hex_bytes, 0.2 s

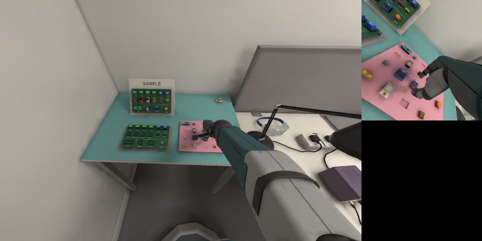R 128 560 377, -2 100 2, 3 -2 100, 21, tips 15 21 124, 15 72 126, 7 43 74. Base. Head 83 49. Camera 605, 0 76 65, 100 0 0

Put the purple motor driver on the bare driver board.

7FD7FB810800800800C67800800800800800800800800800800800800800800
